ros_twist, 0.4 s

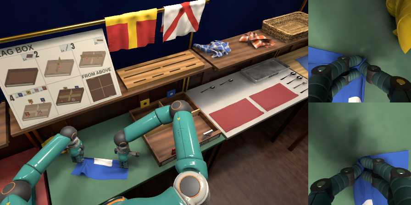R 428 -133 800, 0 1 -100, -81 59 0, 0, tips 0 -5 145, 12 9 146, -12 8 146. L 572 71 800, 1 -1 -100, 82 -58 1, 0, tips 0 7 144, 12 -5 145, -12 -5 145. Base. Camera -85 -11 1795, 61 -35 -71, -48 -88 2

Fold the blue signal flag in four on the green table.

right_twist: {linear: {x: 0.000, y: 0.000, z: 0.000}, angular: {x: 0.00, y: 0.00, z: 0.00}}
right_gripper: {position: 0.033}
right_thumb: {thumb_x: 0.000, thumb_y: -0.106, thumb_z: 0.037}
right_index: {index_x: 0.000, index_y: 0.079, index_z: 0.024}
right_middle: {middle_x: 0.000, middle_y: 0.083, middle_z: 0.024}
left_twist: {linear: {x: 0.000, y: 0.000, z: 0.000}, angular: {x: 0.00, y: 0.00, z: 0.00}}
left_gripper: {position: 0.033}
left_thumb: {thumb_x: 0.000, thumb_y: 0.095, thumb_z: 0.033}
left_index: {index_x: 0.000, index_y: -0.088, index_z: 0.024}
left_middle: {middle_x: 0.000, middle_y: -0.084, middle_z: 0.022}
cmd_vel: {linear: {x: 0.000, y: 0.000}, angular: {z: 0.000}}
